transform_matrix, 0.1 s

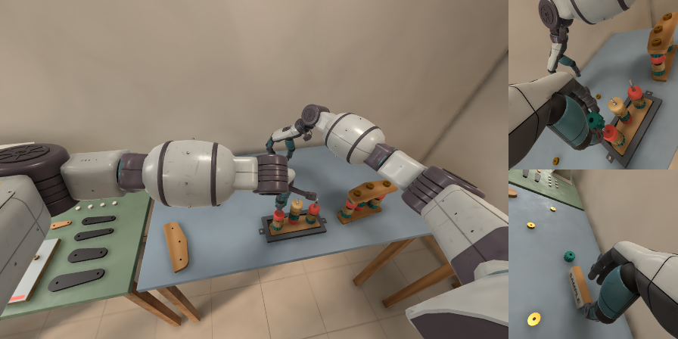R 799 -332 918, 0 1 -100, 64 76 0, 50, tips 21 23 153, 34 93 154, 9 93 155. L 514 -224 983, 0 0 -100, -83 56 0, 32, tips 22 -31 153, 34 -83 155, 9 -83 155. Camera 138 -22 1528, 69 -19 -70, -27 -96 0
right matrix: -0.764 0.645 -0.001 0.799 0.645 0.764 0.005 -0.332 0.004 0.003 -1.000 0.918; gripper: 0.050; thumb: 0.021 0.023 0.153; index: 0.034 0.093 0.154; middle: 0.009 0.093 0.155
left matrix: -0.558 -0.830 -0.003 0.514 -0.830 0.558 -0.004 -0.224 0.005 0.000 -1.000 0.983; gripper: 0.032; thumb: 0.022 -0.031 0.153; index: 0.034 -0.083 0.155; middle: 0.009 -0.083 0.155

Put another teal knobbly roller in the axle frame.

right matrix: -0.764 0.645 -0.001 0.799 0.645 0.764 0.005 -0.333 0.004 0.004 -1.000 0.918
left matrix: -0.558 -0.830 -0.003 0.514 -0.830 0.558 -0.004 -0.224 0.005 0.000 -1.000 0.979; gripper: 0.016; thumb: 0.023 -0.041 0.151; index: 0.033 -0.077 0.153; middle: 0.009 -0.077 0.153
